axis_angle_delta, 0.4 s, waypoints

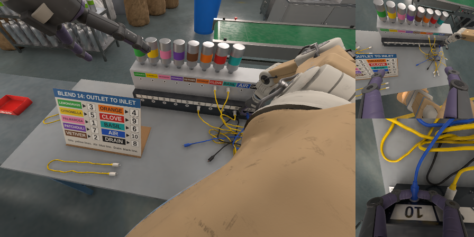R 157 -711 53, 5 -9 -99, 81 58 -1, 8, tips 0 -13 130, 0 12 131. L 365 -166 554, 11 -57 -82, -83 -51 25, 126, tips 0 75 146, 0 -74 147. Base. Head -45 52. Camera 66 -56 706, 43 -43 -79, -71 -71 0

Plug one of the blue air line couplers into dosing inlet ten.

right position: 0.1 -0.1 0.0; gripper: 0.0; thumb: 0.0 1.9 -1.4; index: 0.0 -2.9 -2.3
left position: 0.0 -0.1 0.0; rotation: -0.76 -0.64 0.08 0.1
base: 0.0 0.0 0.0
